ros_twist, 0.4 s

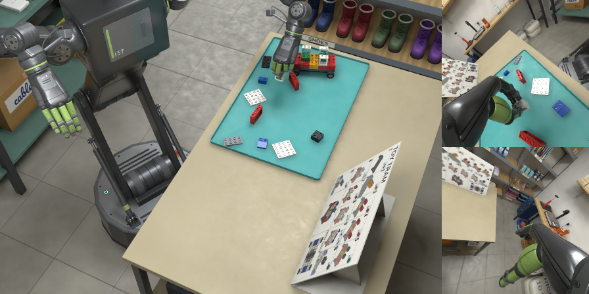R 367 -325 1263, 0 0 -100, 100 0 0, 96, tips 15 -12 123, 21 106 124, 4 106 125, -13 107 122, -28 104 102. L 317 448 935, 0 0 -100, -45 89 0, 10, tips 15 -33 124, 24 -58 126, 7 -59 125, -10 -42 56, -22 -42 51. Base. Camera 1391 -532 2323, -52 34 -78, 58 81 -3

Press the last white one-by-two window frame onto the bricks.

right_twist: {linear: {x: 0.000, y: 0.000, z: 0.000}, angular: {x: 0.00, y: 0.00, z: 0.00}}
right_gripper: {position: 0.096}
right_thumb: {thumb_x: 0.000, thumb_y: 0.000, thumb_z: 0.000}
right_index: {index_x: 0.000, index_y: 0.000, index_z: 0.000}
right_middle: {middle_x: 0.000, middle_y: 0.000, middle_z: 0.000}
right_ring: {ring_x: 0.000, ring_y: 0.000, ring_z: 0.000}
right_little: {little_x: 0.000, little_y: 0.000, little_z: 0.000}
left_twist: {linear: {x: -0.030, y: 0.221, z: 0.021}, angular: {x: 0.00, y: 0.00, z: 0.57}}
left_gripper: {position: 0.000}
left_thumb: {thumb_x: 0.000, thumb_y: 0.000, thumb_z: 0.000}
left_index: {index_x: 0.000, index_y: 0.000, index_z: 0.000}
left_middle: {middle_x: 0.000, middle_y: 0.000, middle_z: 0.000}
left_ring: {ring_x: 0.000, ring_y: 0.000, ring_z: 0.000}
left_little: {little_x: 0.000, little_y: 0.000, little_z: 0.000}
cmd_vel: {linear: {x: 0.000, y: 0.000}, angular: {z: 0.000}}
